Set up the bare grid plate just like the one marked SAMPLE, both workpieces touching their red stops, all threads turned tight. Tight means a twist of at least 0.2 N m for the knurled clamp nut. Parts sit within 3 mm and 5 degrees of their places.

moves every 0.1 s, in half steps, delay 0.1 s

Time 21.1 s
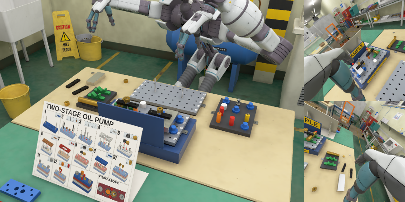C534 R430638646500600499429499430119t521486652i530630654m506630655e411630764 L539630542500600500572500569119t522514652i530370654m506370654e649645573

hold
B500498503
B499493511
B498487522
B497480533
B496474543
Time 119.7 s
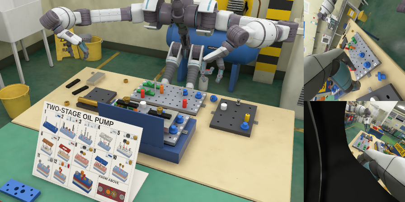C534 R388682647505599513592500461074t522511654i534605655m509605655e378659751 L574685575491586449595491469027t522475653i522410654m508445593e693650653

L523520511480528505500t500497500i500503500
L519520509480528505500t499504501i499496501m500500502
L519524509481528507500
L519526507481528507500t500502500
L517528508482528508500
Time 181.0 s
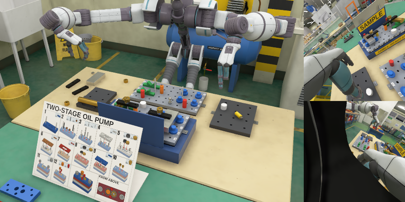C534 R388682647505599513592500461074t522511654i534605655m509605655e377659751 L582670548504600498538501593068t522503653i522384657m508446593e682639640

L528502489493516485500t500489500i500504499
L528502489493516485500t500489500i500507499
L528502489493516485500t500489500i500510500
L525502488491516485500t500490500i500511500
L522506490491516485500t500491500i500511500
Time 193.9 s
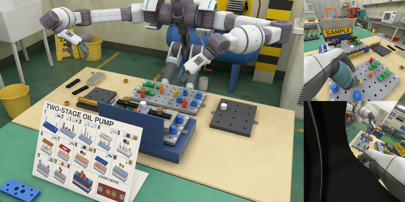C534 R388682647505599513592500461074t522511654i534605655m509605655e378659751 L538683578463586534561494579013t521466653i523418655m509446592e675644633

L516478492
L505492497497496495500
L500502500499500498500
hold
hold
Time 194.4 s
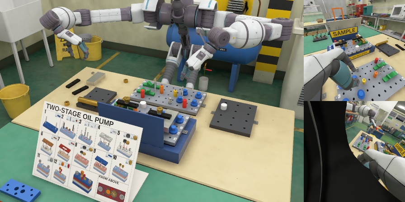C534 R388682647505599513592500461074t522511654i534605655m509605655e378659751 L541680577466590529554493584013t521466653i523418655m509446593e676641635

Lt500505501i500493501m499500505
Lt500520503i499477503m498497524
Lt500534501i506465501m498471550
Lt501537498i510467498m499433553
Lt501529496i509476496m502437534
Li506486497m502455510
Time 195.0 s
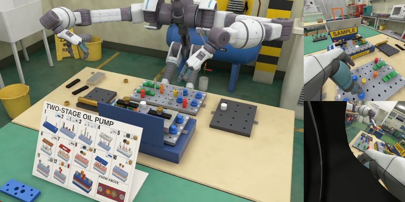C534 R388682647505599513592500461074t522511654i534605655m509605655e378659751 L541680577466590529554493584076t521497655i528384657m507417645e676641635

Li502494498m502481500
hold
hold
hold
L511500495499498498500t500492501i500501499m500504500
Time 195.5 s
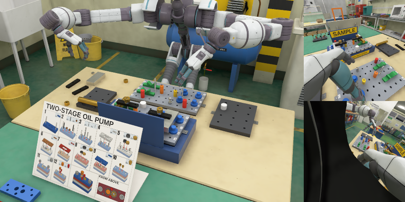C534 R388682647505599513592500461074t522511654i534605655m509605655e378659751 L541680577466590529554493584119t522513652i533375655m509370654e676641635

L524500491498496496500t500489501i500504499m500507500
L533498487496494497500t499487501i501506499m500510500
L535498486496492495500t499489500i501506499m500510500e514494516
L541500483495490494500t500489500i500507499m500511500e517494518
L544498480494490492500t500489500i500509500m500511500e517496518
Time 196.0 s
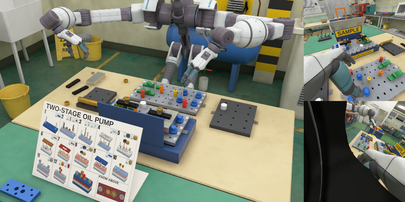C534 R388682647505599513592500461074t522511654i534605655m509605655e378659751 L548680573468591525550494587094t521497653i534383655m509382654e679641637

L549500477493488490500t500489500i500510500m500511500
L553498475493484490500t500489500i500510500m500511500
L555498476492484488500t500490500i500511500m500511500
L555498476491484486500t500491500i500511500m500511500
L553500477493482485500t500492500i500511500m500511500
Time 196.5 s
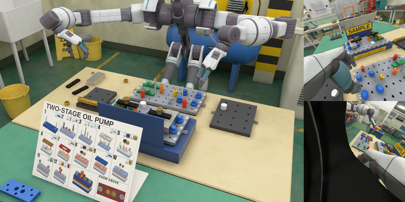C534 R388682647505599513592500461074t522511654i534605655m509605655e377659750 L561680567473595515538496592061t521481653i534400655m509400654e684641642

L552502478493482485500t500501500i500501500m500501500e510494513
L551506476493482485500t500496499i500502499m500502499e510492513
L553508475493482485500t500501500i500503500m500503500
L553514477495482485500t500501500i500501500m500501500
L551514476495482485500t500496500i500502500m500502500
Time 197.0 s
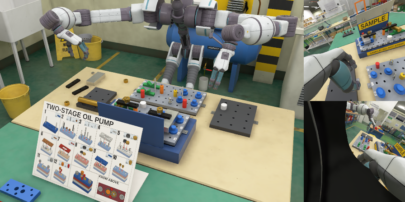C534 R388682647505599513592500461074t522511654i534605655m509605655e377659751 L576681560483598506522498598048t521476653i534407654m509408654e687640646

L545526479495484485500t500499500i500501500m500501500
L540536481496486486500t500499500i500501500m500501500
L534542484496486486500t500495500i500503500m500503500
L531544486497486488500t500501500i500499500m500499500
L520546491498488490500t500496500i500502500m500502500
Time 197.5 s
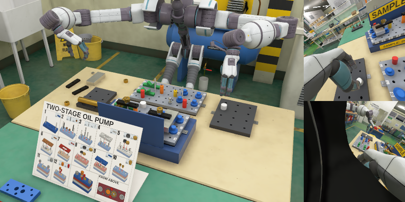C534 R388682647505599513592500461074t522511654i534605655m509605655e378659750 L587689555494600501507500600043t521473653i534409654m509410654e688642647

L511546495498492492500t500502500i500501500m500500501e496500495
L503544496497496495500t500501500i500501500
L501538497498498496500m500499500
L502536499
L501530502
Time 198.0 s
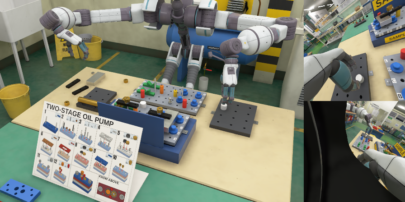C534 R388682647505599513592500461074t522511654i534605655m509605655e378659750 L590700553499600499502501600044t521474653i534410654m509410655e687644645

L501518502
hold
hold
hold
L498514501
L498526501
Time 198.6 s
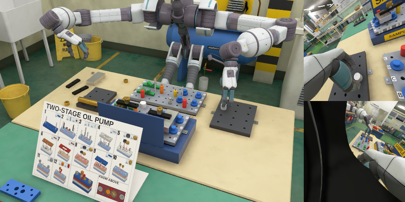C534 R388682647505599513592500461074t522511654i534605655m509605654e378659750 L590704553500600499502501600044t521474653i534410654m509409655e687645645

L500532500503498501500
L499524498
L500514500500500500500
hold
hold
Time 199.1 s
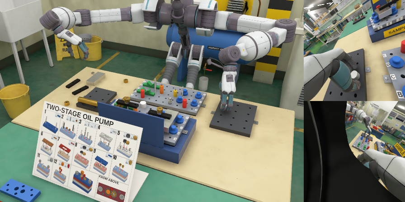C534 R388682647505599513592500461074t522511654i534605655m509605655e378659750 L589710553499600500501500600044t521474653i534410654m509409655e687646645

L500500500
Lt500499500i500501500m500502500
Lt500495500i500504500m500505500
Lm500505500
Lt500496500i500504500m500505500
Lt500496500i500504500m500505500
Li500504500m500505500
